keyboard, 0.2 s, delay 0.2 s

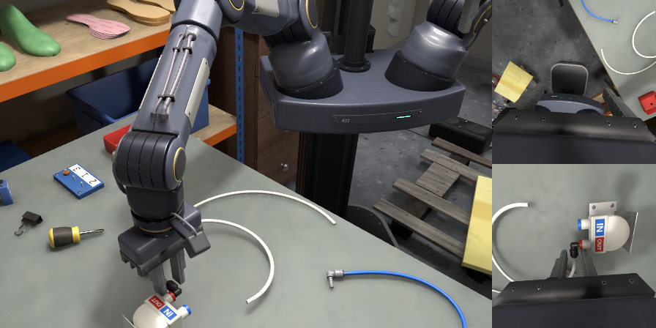R -118 558 478, 0 100 1, -69 1 -73, 24. L 294 264 750, 0 100 0, -99 0 -13, 110. Camera 617, 0 58 81, 100 0 0

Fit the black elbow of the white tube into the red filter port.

R> d4 r34 w5
